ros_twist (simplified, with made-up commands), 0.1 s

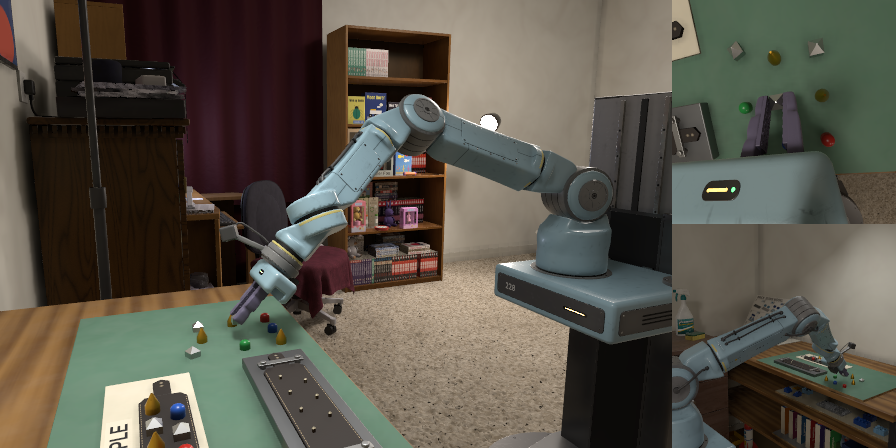R 823 69 828, 68 1 -73, 0 -100 -1, 15. Base. Camera 965 822 1095, -37 -91 -17, -93 38 0

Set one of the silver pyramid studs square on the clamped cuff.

twist: {linear: {x: 0.000, y: 0.182, z: 0.090}, angular: {x: 0.00, y: 0.00, z: 0.00}}
gripper: {position: 0.000}
cmd_vel: {linear: {x: 0.000, y: 0.000}, angular: {z: 0.00}}
